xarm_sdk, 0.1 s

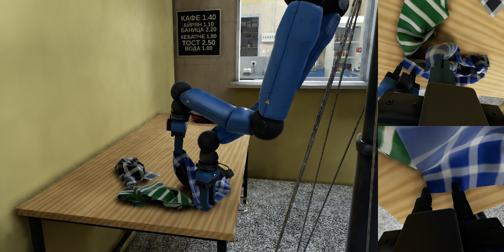R 378 171 829, 3 -1 -100, 0 -100 1, 38. L 512 149 996, 17 -11 -98, 43 -89 17, 3. Base. Camera -99 1049 1359, 51 -82 -25, -85 -53 -2
right.set_servo_cartesian([377.6, 171.2, 829.1, 179.5, -1.7, -0.3])
right.set_gripper_position(344)
left.set_servo_cartesian([512.0, 149.3, 996.0, 170.2, -5.8, 26.9])
left.set_gripper_position(25)
base.move(0.0, 0.0, 0.0)

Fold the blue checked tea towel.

right.set_servo_cartesian([382.8, 174.2, 823.8, 179.5, -1.6, -1.8])
left.set_servo_cartesian([512.1, 149.2, 995.9, 170.2, -5.8, 26.8])
left.set_gripper_position(0)
base.move(0.0, -0.1, 0.0)
